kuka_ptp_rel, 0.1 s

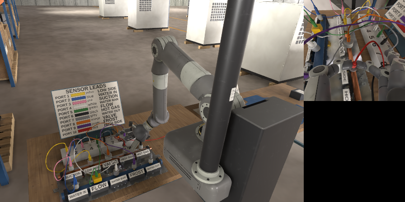R joints 1 66 -5 111 86 60 -104, 554 152 94, 23 70 -68, 96 -28 4, 7, tips 0 -16 157, 30 95 176, 0 14 160, -30 95 176. Torso joints 983. Base. Camera -367 541 898, 76 -47 -45, -51 -86 3

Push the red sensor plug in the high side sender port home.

PTP_REL {A1 -0.05, A2 -0.34, A3 -0.04, A4 0.11, A5 -0.20, A6 -0.05, A7 0.36}
GRIP(0.0)
